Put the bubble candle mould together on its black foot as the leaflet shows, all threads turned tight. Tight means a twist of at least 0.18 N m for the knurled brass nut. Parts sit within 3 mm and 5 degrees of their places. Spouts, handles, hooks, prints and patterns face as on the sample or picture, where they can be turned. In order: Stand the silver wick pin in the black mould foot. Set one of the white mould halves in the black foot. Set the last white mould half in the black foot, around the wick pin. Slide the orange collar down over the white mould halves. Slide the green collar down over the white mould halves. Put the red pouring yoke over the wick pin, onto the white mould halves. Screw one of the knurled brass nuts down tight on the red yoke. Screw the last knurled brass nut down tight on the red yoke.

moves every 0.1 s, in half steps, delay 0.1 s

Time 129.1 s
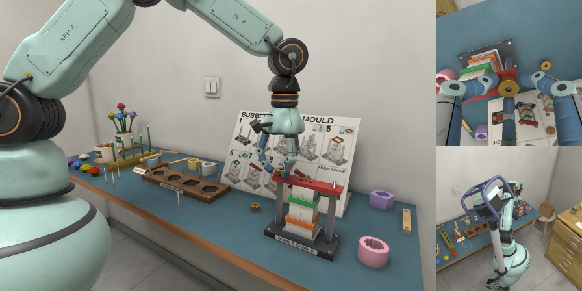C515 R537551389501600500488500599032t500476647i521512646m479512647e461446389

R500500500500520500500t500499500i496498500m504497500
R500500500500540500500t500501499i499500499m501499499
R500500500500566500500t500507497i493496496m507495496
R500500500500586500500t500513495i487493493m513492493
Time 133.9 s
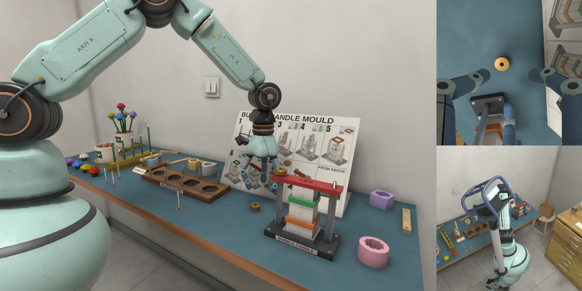C515 R529573415501600500597499525059t500463647i533519647m467519647e464454403

R494504499
R500500500500500500500
hold
hold
R500522500t500505500i496498500m505497500
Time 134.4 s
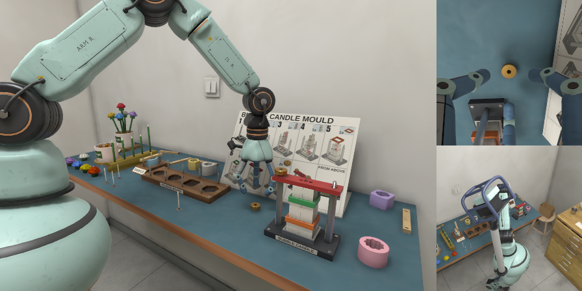C515 R526575415500600500594500535059t500463647i533519647m467519647e463453404

R500544498
R502554500t500505500i496498500
R502550500t500505500i496498500m505497500
R500540500t500505500i496498500
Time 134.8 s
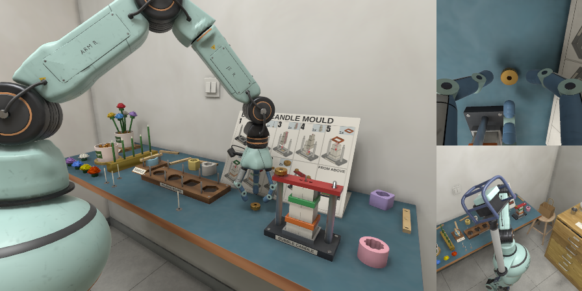C515 R526584414500600500594500535049t500468647i529516646m472516647e468459405

R498528500t500505500i496498500m505497500
R500514500t500505500i496498500m505497500
Rt500505500i496498500m505497500
Rt500505500i496498500m505497500
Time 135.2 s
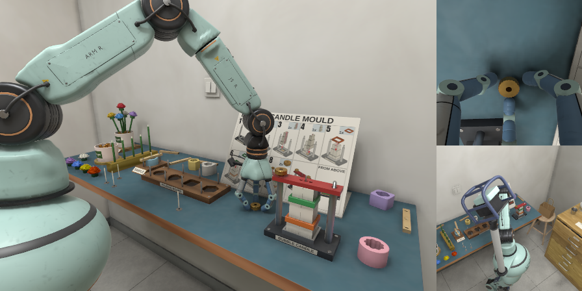C515 R526589414500600500594500535036t500475647i524514646m478513647e469461405

Rt500505500i496498500m505497500
Rt500505500i496498500m505497500
Rt500501500i496497500m501499500
Rt500499500i496497500
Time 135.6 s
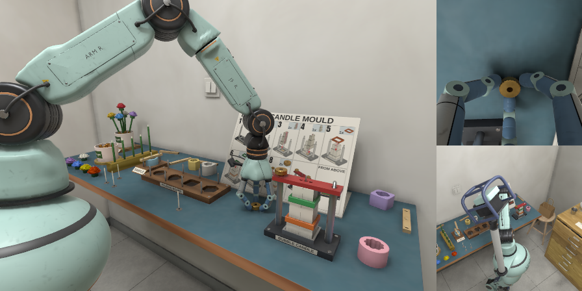C515 R526589414500600500594500534027t500479647i520512647m482511647e469461405

Rt500502499i499499499m503498498
Rt500509497i494497497m510494496
Rt500513495i489494494m515491493
Ri488493494
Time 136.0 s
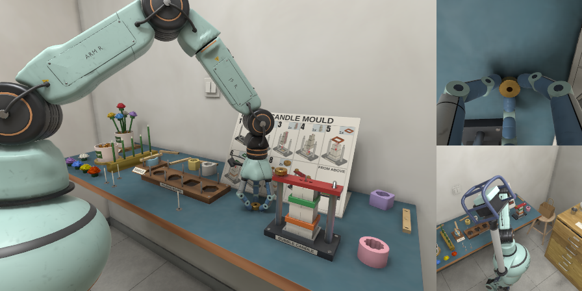C515 R526589414500600500594500534025t500480647i519511646m483510647e469461405

hold
hold
R500476500
R500450500500496500500
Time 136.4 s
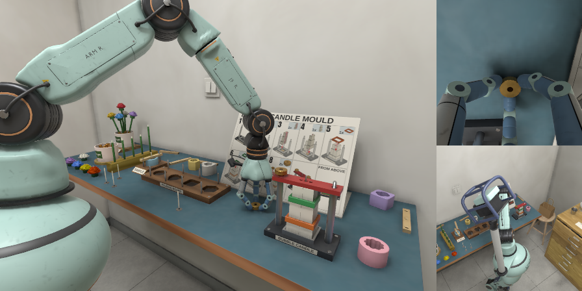C515 R526589414500600500594500534024t500481647i518511646m484510647e469460405

R503422496500478500500
R507402491500456500500t500511495i488493494m513491493
R512394484500432500500t500513494i486492493m515490492
R519392477500412500500t500514494i484491492m517489491
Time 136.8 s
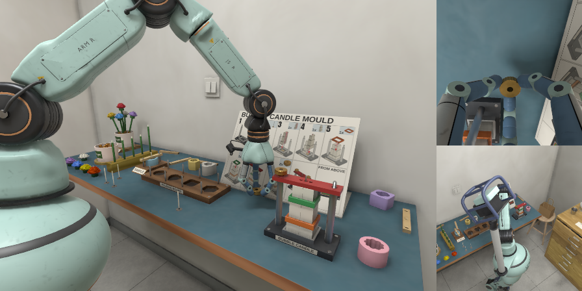C515 R527571413501600500583499555024t500481647i518511646m484510647e461450402

R526398468500406500500t500515493i484490491m517488490
R530404464500406500500
R539410455498402500500
R546420446498404500500
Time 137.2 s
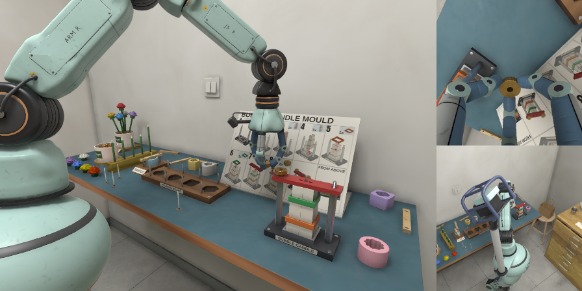C515 R533548406501600501528499596023t500481646i518511646m484510647e457444396

R554440435500404500500
R561462424500404500500
R566490419498404500500
R568512417498402500500
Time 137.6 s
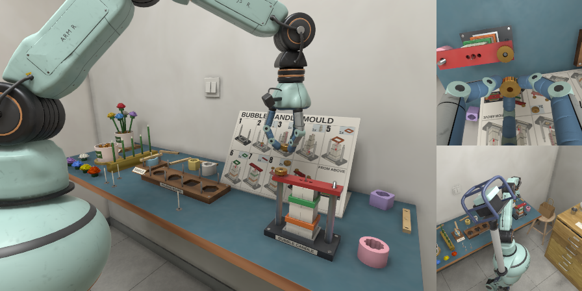C515 R546537391501600501457500590023t500481646i518511646m484509647e464449388

R565528421500406500500
R561536424500410498500
R547534442500428498500
R531524462500450498500
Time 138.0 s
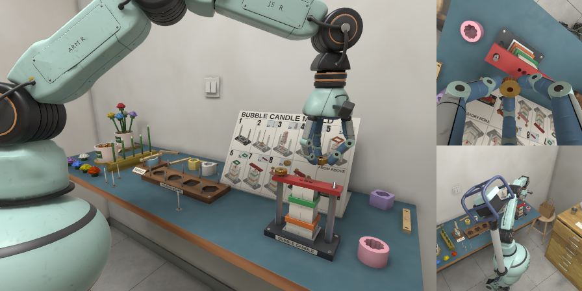C515 R558542376500600501413500549023t500481646i518511646m484509647e473458381

R516512482500474498500i485489492m518490490
hold
hold
hold
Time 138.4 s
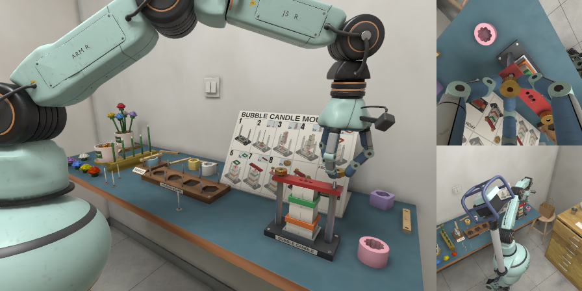C515 R562545370501600501404500528023t500481646i518511646m484510647e477464378

R498506500
R496514501500498500500
R498516500
R500514500
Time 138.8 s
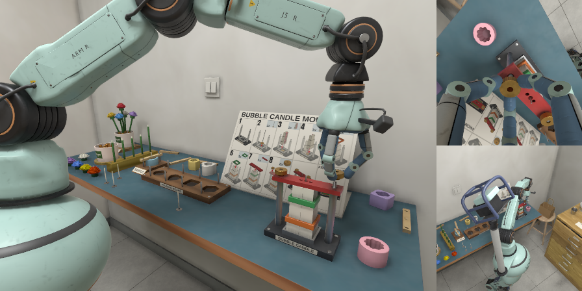C515 R561547370501600501404501527023t500481646i518511646m484510647e477464378

R500514500
R498514500500504500500
R500508500500520500500
R500502500500544500500
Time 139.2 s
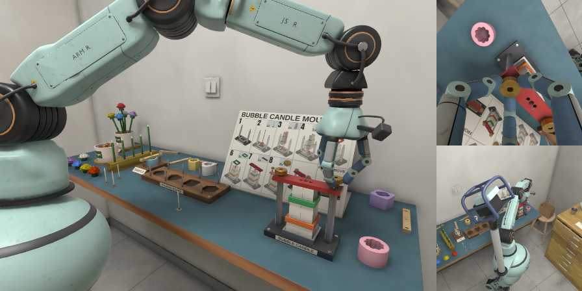C515 R561550371501600501405501530023t500481646i518510646m484510647e477464378

R500500500500574500500
R500500498500600500500
R500500498500612502500m516488490
R500500498500610502500
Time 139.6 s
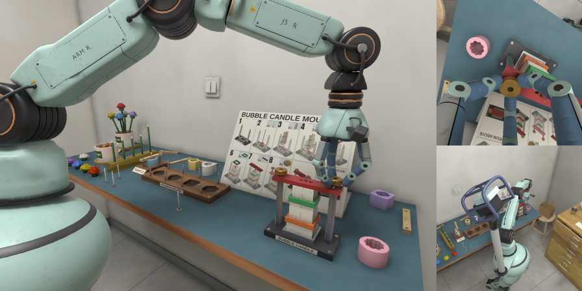C515 R561550370501600500439500579023t500481646i519510646m485511647e477465378

R500500498500586500500
R500500500500558500500
R500500500500532500500
hold
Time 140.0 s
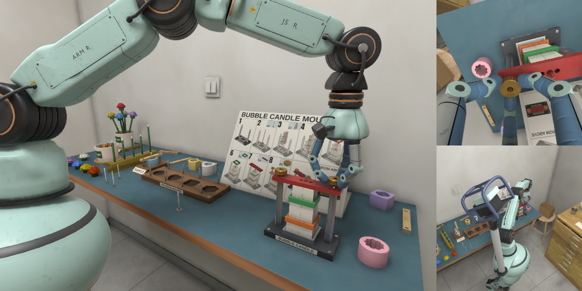C515 R561550370501600501491500600023t500481646i519510646m485510646e477465378

hold
R506500485t500511495i487493494m512490493
R513500474t500504498i495497498m504497498
R517498488t500497501i500499500m499499500
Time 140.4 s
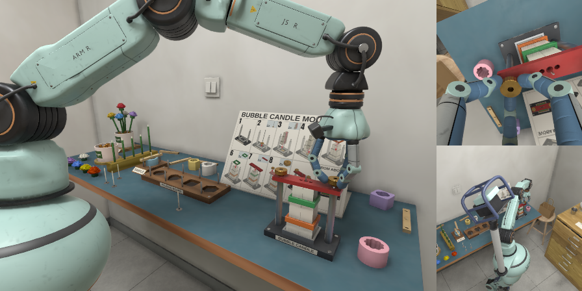C515 R562550369500600501493499600024t500484645i520513647m485513647e478466377

R517500508t500493502i500497499m496499500
R524504515t500491501i500497498m494502500
R534502514t500490500i501500498m491504500
R541502503m492503500
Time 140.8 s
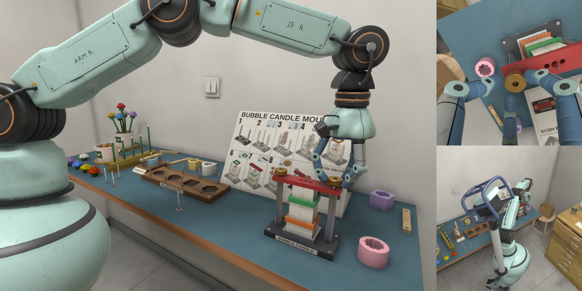C515 R566550371500600501493499600037t500477646i530516648m481513646e481472377

R539504487i496498497
R528502468
R515500456i496495498
R491500459
